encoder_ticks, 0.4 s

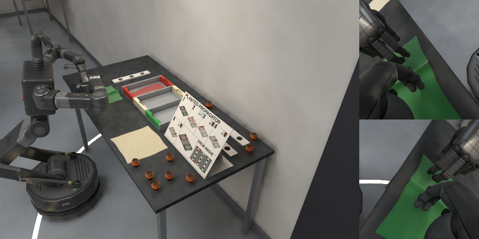R joints 101 31 -95 123 95 -52 -10, 329 21 33, 1 -5 -100, -17 98 -5, 61, tips 15 8 125, 24 82 126, 6 87 125, -10 40 66, -22 39 60. L joints 72 76 -63 142 96 -62 -18, 298 179 34, -1 5 -100, -17 98 5, 59, tips 15 -9 124, 24 -80 126, 6 -86 125, -10 -40 66, -21 -39 60. Torso joints 179. Base. Camera 255 -1842 1157, 29 76 -59, 93 -36 1
3200,2395,970,3445,3124,1453,1935,61,15,8,125,24,82,126,6,87,125,-10,40,66,-22,39,60,2863,2916,1326,3665,3135,1346,1842,59,15,-9,124,24,-80,126,6,-86,125,-10,-40,66,-21,-39,60,179,0,0,2048

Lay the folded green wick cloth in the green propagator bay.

3210,2395,983,3446,3132,1448,1944,35,15,23,125,24,71,126,6,74,125,-10,40,66,-21,39,59,2881,2883,1342,3606,3170,1317,1816,38,15,-17,125,24,-71,125,6,-77,126,-10,-40,65,-21,-39,60,179,0,0,2048
